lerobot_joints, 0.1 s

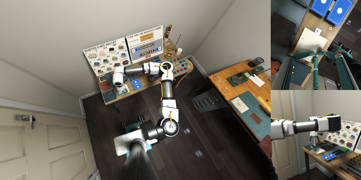R joints 98 27 -97 103 -89 84 72, 458 2 39, 0 0 -100, -100 -8 0, 13, tips 0 -13 199, 11 7 200, -11 6 200. Torso joints 289. Camera 106 -22 968, 34 -11 -93, -30 -95 0
{"j1.pos": 97.9, "j2.pos": 26.6, "j3.pos": -97.5, "j4.pos": 103.1, "j5.pos": -88.9, "j6.pos": 83.8, "j7.pos": 71.8, "grip.pos": 7, "thumb_x.pos": 0.0, "thumb_y.pos": -12.7, "thumb_z.pos": 199.4, "index_x.pos": 10.8, "index_y.pos": 6.8, "index_z.pos": 199.8, "middle_x.pos": -11.4, "middle_y.pos": 6.2, "middle_z.pos": 199.5, "t1.pos": 289.5}

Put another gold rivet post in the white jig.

{"j1.pos": 98.6, "j2.pos": 26.8, "j3.pos": -96.9, "j4.pos": 103.2, "j5.pos": -88.2, "j6.pos": 84.4, "j7.pos": 71.7, "grip.pos": 7, "thumb_x.pos": 0.0, "thumb_y.pos": -12.1, "thumb_z.pos": 199.4, "index_x.pos": 10.3, "index_y.pos": 6.7, "index_z.pos": 199.8, "middle_x.pos": -10.9, "middle_y.pos": 5.6, "middle_z.pos": 199.4, "t1.pos": 289.5}
